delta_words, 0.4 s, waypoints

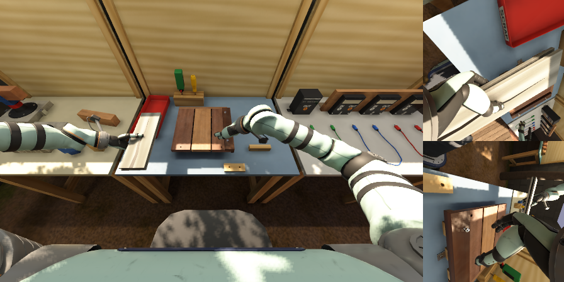R 67 477 388, -2 73 68, -93 24 -28, 65, tips 12 0 105, 18 78 106, 4 78 106. L -284 466 347, 93 2 37, 0 -100 4, 15, tips 12 -25 104, 17 -52 105, 4 -53 105. Base. Head 0 52. Camera 1456, 0 81 58, 100 0 0

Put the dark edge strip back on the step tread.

R right 12 down 16 away 61 tipnear 26 cw 13 tipleft 5 open 1t500500500i500501500m500500500 L up 1 close 15t504472488i500521490m501511495 B500500500 E501499
